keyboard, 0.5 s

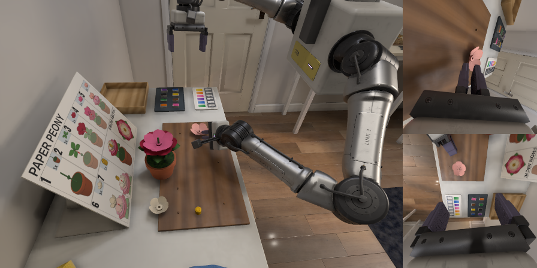R -35 285 722, -2 98 -20, -95 -8 -30, 94. L 46 556 598, -47 60 65, -10 -77 63, 9. Camera 1441, 3 68 73, 100 -4 0

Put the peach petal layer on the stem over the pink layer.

L> a28 f20 w19
